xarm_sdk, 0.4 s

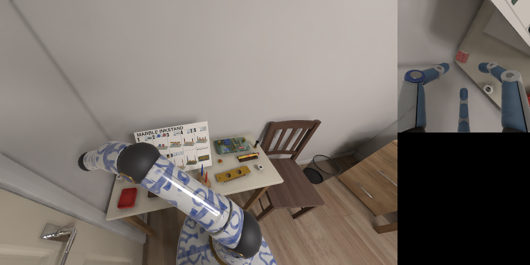R 547 465 977, 64 1 -77, -77 3 -64, 64, tips 0 -40 147, 35 20 147, -35 20 146. Base. Camera 19 133 1597, 69 -16 -70, -23 -97 0
arm.set_servo_cartesian([546.9, 465.0, 977.0, -140.0, 1.2, -90.9])
arm.set_gripper_position(383)
arm.move_thumb(0.0, -39.8, 147.0)
arm.move_index(34.7, 20.0, 146.7)
arm.move_middle(-34.6, 20.3, 146.3)
base.move(0.0, 0.0, 0.0)

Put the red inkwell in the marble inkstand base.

arm.set_servo_cartesian([624.3, 484.6, 918.7, -128.1, 0.4, -80.0])
arm.set_gripper_position(386)
arm.move_thumb(0.0, -39.2, 146.9)
arm.move_index(34.5, 20.5, 146.6)
arm.move_middle(-35.5, 20.5, 147.0)
base.move(0.0, -0.1, 0.0)
